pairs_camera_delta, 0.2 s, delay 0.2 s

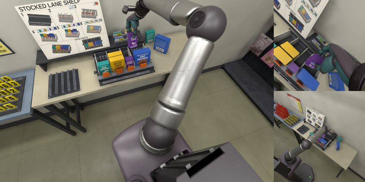R -28 -348 783, -1 65 76, -54 -64 54, 26, tips 15 26 124, 24 67 125, 6 67 125, -10 43 55, -22 42 51. Base. Camera 694, 0 -51 -86

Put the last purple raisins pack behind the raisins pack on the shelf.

position x=-36 y=+20 z=-26 rotation rx=-1.6 ry=+6.8 rz=+12.3 grip=-15 thumb thumb_x=+3 thumb_y=+28 thumb_z=-11 index index_x=-2 index_y=-14 index_z=-4 middle middle_x=-1 middle_y=-15 middle_z=-6 ring ring_x=+0 ring_y=+0 ring_z=+0 little little_x=+0 little_y=+0 little_z=+0 | base forward=+0 left=+0 turn_left=+0.0
